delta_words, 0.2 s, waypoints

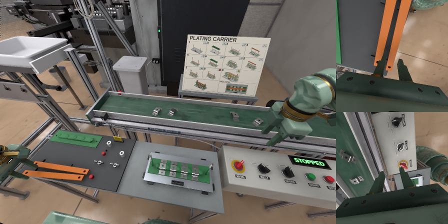R 360 380 243, 0 100 0, -16 0 -99, 41. L -559 522 173, 0 100 0, -8 0 -100, 32. Base. Head 9 46. Camera 1374, 0 72 70, 100 0 0

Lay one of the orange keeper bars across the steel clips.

R right 0 L down 17 near 1 tipaway 0 B500500500
